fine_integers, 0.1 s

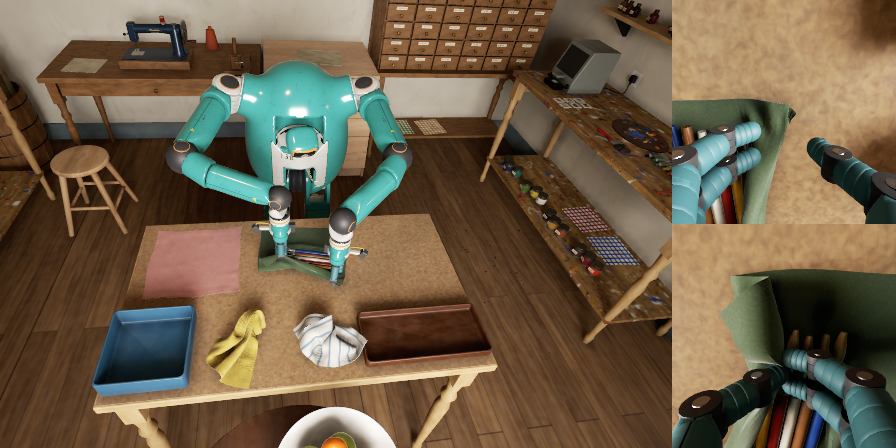R 454 -80 41, 0 0 -100, -100 0 0, 0, tips 0 -5 142, 12 7 145, -12 5 145. L 556 83 46, -2 -1 -100, 95 -30 -2, 36, tips 0 27 145, 12 -26 147, -12 -26 147. Base. Camera 1316 -81 1000, -71 14 -69, 13 99 7
45370,-7965,4057,-22157,22248,35,0,0,-467,14219,1152,652,14475,-1151,547,14476,55600,8298,4595,-25267,-18618,449,3591,0,2689,14549,1151,-2624,14680,-1152,-2600,14682,0,0,0

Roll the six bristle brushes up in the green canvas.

45364,-7976,4050,-22157,22251,37,0,0,852,13496,1152,-470,13925,-1152,-570,13947,55736,8424,4246,-25187,-18736,440,3609,0,2617,14578,1151,-2551,14671,-1152,-2563,14673,-22,-15,-1
